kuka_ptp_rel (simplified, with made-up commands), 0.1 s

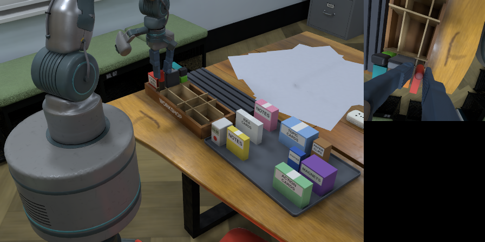R joints -6 24 128 2 28 -65, 443 43 882, -1 1 -100, -93 36 1, 24. Torso joints 162. Base. Camera -513 -756 1556, 66 48 -58, 57 -82 -3

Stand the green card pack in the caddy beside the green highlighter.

PTP_REL {A1 -0.13, A2 -0.93, A3 -0.06, A4 -0.05, A5 0.97, A6 0.19}
